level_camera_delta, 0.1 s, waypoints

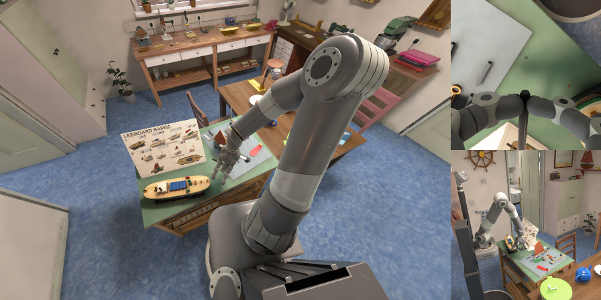R 8 746 417, -14 99 1, -46 -6 -89, 3, tips 0 -15 158, 30 95 176, 0 11 161, -30 95 176. Camera 870, 0 82 58, 100 0 0

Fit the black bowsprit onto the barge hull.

R512518457487442502497t500511494i500500500m500483489r500501500
